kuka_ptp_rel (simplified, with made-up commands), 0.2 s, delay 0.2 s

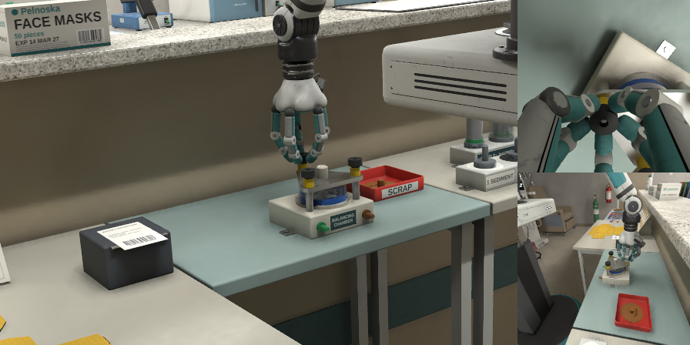R joints -1 50 96 0 34 -153, 617 15 127, 0 0 -100, -90 43 0, 24, tips 0 -19 147, 19 -6 148, 12 16 147, -12 16 147, -20 -6 148. Torso joints 799. Base. Camera -678 972 532, 81 -53 -26, -56 -82 -6

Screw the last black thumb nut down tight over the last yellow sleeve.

PTP_REL {A1 -0.02, A2 -0.04, A3 0.07, A4 0.00, A5 -0.11, A6 22.25}
GRIP(6.4)
SET_thumb({thumb_x 0.0, thumb_y 5.2, thumb_z -3.0})
SET_index({index_x -6.7, index_y 2.7, index_z -3.7})
SET_middle({middle_x -4.5, middle_y -6.1, middle_z -4.3})
SET_ring({ring_x 4.2, ring_y -6.4, ring_z -4.4})
SET_little({little_x 7.6, little_y 1.9, little_z -4.4})
